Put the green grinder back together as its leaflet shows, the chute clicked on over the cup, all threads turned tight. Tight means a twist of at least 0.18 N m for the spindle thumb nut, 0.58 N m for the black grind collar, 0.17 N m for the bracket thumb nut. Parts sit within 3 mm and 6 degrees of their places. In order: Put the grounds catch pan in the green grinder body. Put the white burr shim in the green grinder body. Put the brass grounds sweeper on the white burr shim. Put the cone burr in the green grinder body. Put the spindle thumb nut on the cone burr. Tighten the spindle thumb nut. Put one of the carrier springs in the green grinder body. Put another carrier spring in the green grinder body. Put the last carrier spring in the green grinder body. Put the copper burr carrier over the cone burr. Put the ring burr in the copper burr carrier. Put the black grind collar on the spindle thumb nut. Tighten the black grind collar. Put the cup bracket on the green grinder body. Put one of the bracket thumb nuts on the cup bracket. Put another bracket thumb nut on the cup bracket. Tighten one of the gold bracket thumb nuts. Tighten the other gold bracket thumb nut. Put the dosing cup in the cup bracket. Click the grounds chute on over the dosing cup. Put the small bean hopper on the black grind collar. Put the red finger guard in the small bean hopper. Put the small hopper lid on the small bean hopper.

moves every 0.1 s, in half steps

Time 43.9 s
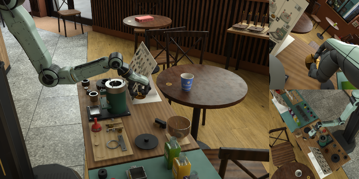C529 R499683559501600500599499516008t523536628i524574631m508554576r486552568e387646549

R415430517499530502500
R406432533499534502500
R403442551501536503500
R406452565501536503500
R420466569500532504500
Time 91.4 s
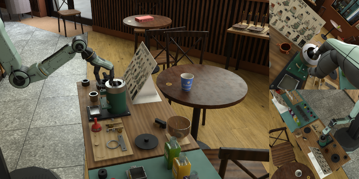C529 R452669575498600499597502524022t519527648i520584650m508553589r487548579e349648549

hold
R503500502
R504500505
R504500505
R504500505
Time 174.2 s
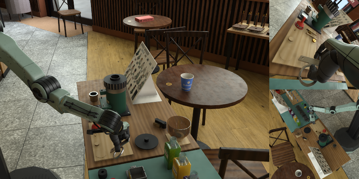C529 R476708484514599499511500599015t523531630i524578631m508554576r486551568e398640499

R500536500e500538500
R500532500e500540500
R500522500e497540501
R500510500e500524500
hold
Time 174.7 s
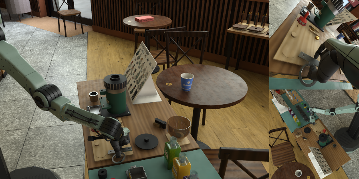C529 R476715484514599499511500599015t523531630i524578631m508554576r486551568e398649499

hold
hold
hold
R499506502
R499512502
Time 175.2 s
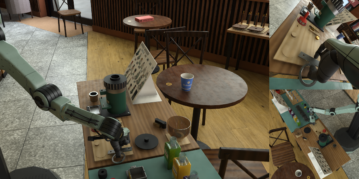C529 R476716484514599499511500599015t523531630i524578631m508554576r486551568e398649499

R499516502
R502514501
R500512500
R500510500
hold
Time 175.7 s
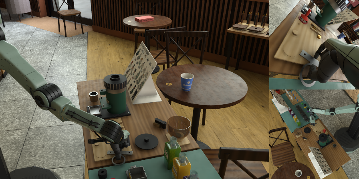C529 R476720484514599499511500599015t522531630i524578631m508554576r486551568e398648499

hold
R500502500t499507497i501491496
Rt500503499i501497499
Rt500499500i500501500
hold
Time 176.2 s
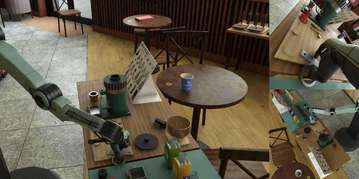C529 R476720484514599498511500599015t522531630i524578631m508554576r486551568e398648499

Rt500498500
Rt500498500i500502500
Rt500496500i499504500
Rt500494500i499508500m500499504r500499503
Rt500496499m500499507r500498507
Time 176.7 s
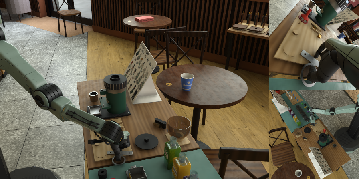C529 R476720484514599498511500599022t522527630i523583631m508553576r486551568e398648499

Rt500499499i499504499m500500507r500497508
Rm500500507r500498508
Rm500500507
Rr500500503
Rm500500504r500500502
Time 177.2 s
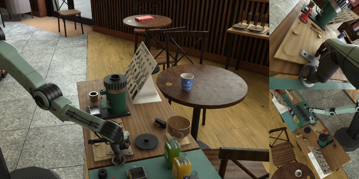C529 R476720484514599498511500599025t522526629i522587630m508553588r486548578e398648499

R500498500
R500486500
R499474502
R499464502
R499458502
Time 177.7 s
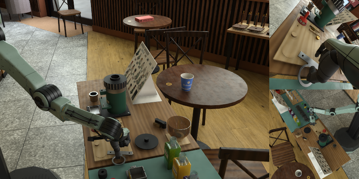C529 R476715484514599498511500599025t522526629i522587630m508553590r486548580e397650499

R500464500
R500478500
hold
R500498500
hold
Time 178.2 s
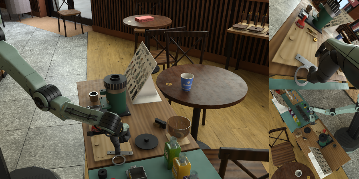C529 R476709484514599498511500599025t522526629i522587630m508553590r486548580e397650499

hold
Rt500500502i500501503m500500501
Rt500494509i500509512m499501513
Rt501481518i503523519m498512537
Rt500470518i503533515m499546555
Rt498469509i506527506m501569545
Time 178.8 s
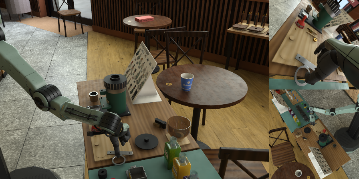C529 R476709484514599498511500599075t523502649i524616650m506577639r486548580e397650499

Rt498480501i507514500m502552523
Rt498491499m502530503
Rt498496499i503502500m501513500
hold
Rt499501500i500496501m500498500
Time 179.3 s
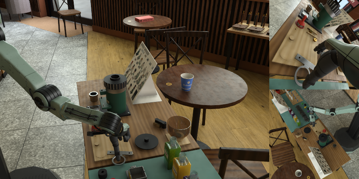C529 R476709484514599498511500599115t519487647i531625649m508625650r486548580e397650499

R500496496502512501500t500505502i500492501m500490500
R499492490505528503500t500508502i500490501m500489500
R498492487507544504500t500510501i500490500m500490500
R499494486507554504500t500510500i500490500m500490500
R498494483507558504500t500509500i500490500m500495500
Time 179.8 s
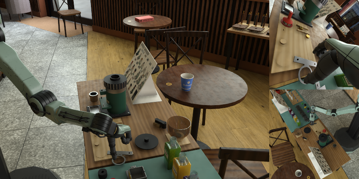C529 R476707481510599499546496589090t519500649i531609650m508609650r486548580e391657500

R498494483506558506500t500509500i500497500m500495500
R497494485506558506500t500503500i500497500m500497500
R498494483504558505500t500502500
R498494483504558505500t500502500
R498494483504558505500t500502500i500501500m500498500
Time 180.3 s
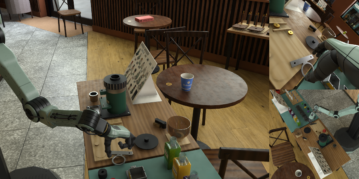C529 R475706476504600500586496551080t519506649i531605650m508605650r486548580e382668504

R498494483501558505500t500498500m500499500
R499494486501558505500t500500499i500499500m500500499
R499504490500542504500t500503500m500498500r500500499
R500518496499520502500t501511500i500495500m500495500r500500497
R501516498499508502500t500501500i500500499m500501501r500501500
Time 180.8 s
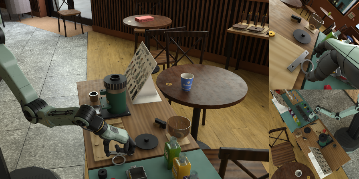C529 R475707473501600501599499515071t520512649i531603650m508601650r486548578e377674509

Ri500501500m500503500r500500501
Ri500502500m500504500
hold
R500502500
R498514499
R496528500
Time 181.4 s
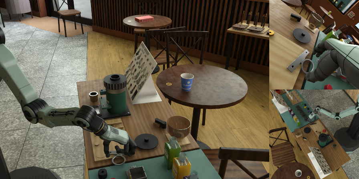C529 R475708473500600500599500515078t519508649i531605650m508605650r487548580e377675510

R497538501
R499538502
R499530502
R500520500
R500510500
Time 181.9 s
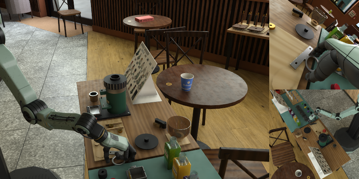C529 R474717473500600500599500515078t519508649i531605650m508605650r487548580e375676511

hold
hold
Rt500503500i500498500m500497500
Rt500505500i500496500m500495500
Rt500505500i500496500
Rt500505500i500496500m500495500
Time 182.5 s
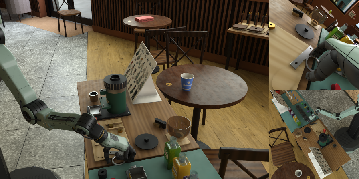C529 R474717473500600500599500515071t520511649i531601650m508601650r487548580e375676511

Rt500504500i500496500m500495500
Rt500504500i500495500m500495500
Rt500504500m500495500
Rt500504500i500495500m500495500
Rt500504500i500495500m500495500
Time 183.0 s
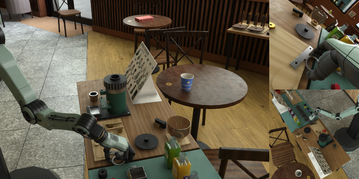C529 R474717473500600500599500515061t520515649i531595650m508594650r487548580e375676511

Rt500504500i500495500m500501500
Rt500499500i500495500m500502500
Rt500503500i500498500m500498500
Rt501517498i499492499m500490498r500500498
Rt502530495i499486498m500484497r500500496
